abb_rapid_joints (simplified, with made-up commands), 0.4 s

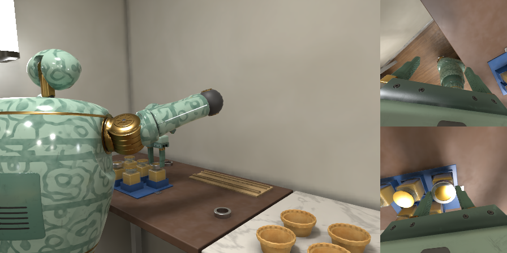R joints 131 58 -122 124 128 -93 125, 419 -266 105, 0 -1 -100, -61 -79 0, 56. L joints 92 48 -65 107 144 -140 113, 481 236 154, 0 -1 -100, 0 -100 1, 110. Torso joints 270. Base. Camera -772 -491 435, 99 7 -14, 6 -100 -2
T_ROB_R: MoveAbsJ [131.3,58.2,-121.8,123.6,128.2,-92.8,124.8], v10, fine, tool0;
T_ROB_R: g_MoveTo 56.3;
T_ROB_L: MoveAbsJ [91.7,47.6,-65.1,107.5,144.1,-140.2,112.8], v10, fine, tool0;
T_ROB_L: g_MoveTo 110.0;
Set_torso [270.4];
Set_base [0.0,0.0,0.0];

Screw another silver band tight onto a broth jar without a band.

T_ROB_R: MoveAbsJ [132.8,57.7,-123.6,123.7,128.1,-91.5,136.3], v20, fine, tool0;
T_ROB_R: g_MoveTo 46.1;
T_ROB_L: MoveAbsJ [91.7,47.6,-65.0,107.4,144.1,-140.2,112.7], v10, fine, tool0;
Set_base [0.1,-0.1,0.0];
